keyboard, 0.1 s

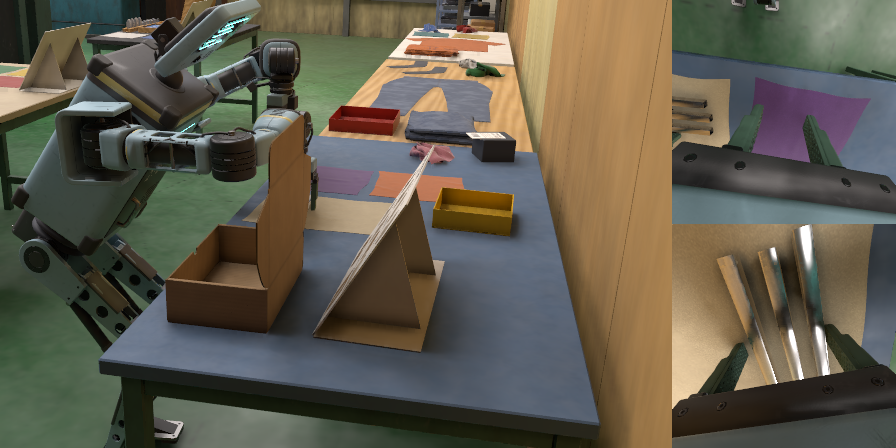R -88 644 1918, 0 100 -1, -98 0 18, 95. L -138 526 2173, 0 100 0, 27 0 96, 50. Base. Camera 662, 1 34 94, 100 -3 0

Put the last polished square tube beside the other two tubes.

R> d1 x3
